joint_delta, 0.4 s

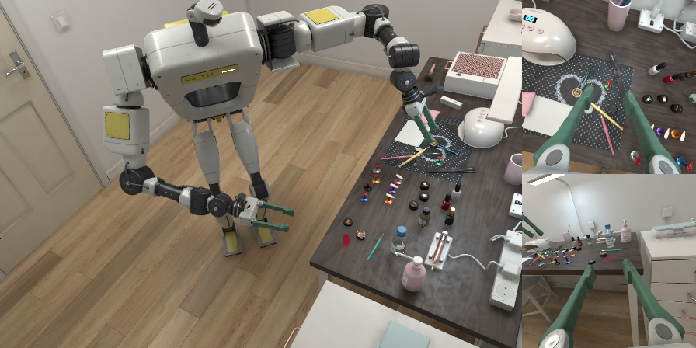R joints 61 16 -62 88 -3 -2 -148, 618 131 820, 52 85 -8, 86 -52 0, 56. L joints 136 98 -105 108 -71 -30 -35, 456 752 894, 34 40 -85, 76 -64 0, 60. Torso joints 363. Camera 1503 -38 1927, -71 9 -69, 23 96 -12

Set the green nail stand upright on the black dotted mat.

done
